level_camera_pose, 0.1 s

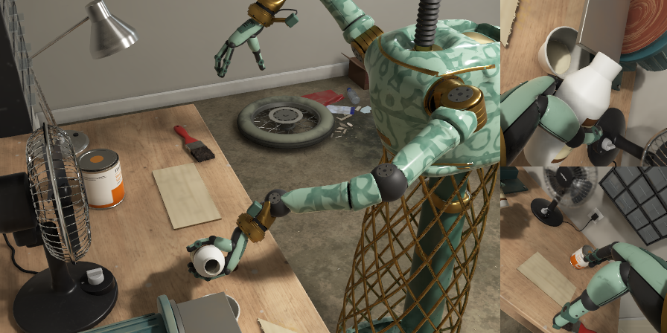R -29 539 1232, 0 100 -1, -94 0 -33, 81, tips 13 -10 103, 18 89 104, 3 90 105. L -125 758 826, -100 2 -9, -6 -84 53, 24, tips 13 -16 103, 16 -56 102, 0 -49 104. Camera 881, -1 55 84, 100 2 0
R493635558500600499406500467081t500500500i500500500m500500500 L469690457400502491494416553024t500500500i500500500m500500500

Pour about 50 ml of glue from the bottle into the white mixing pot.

R493639557501599489405498470081 L469689457400504491492422562009t504461485i501517495m504515493
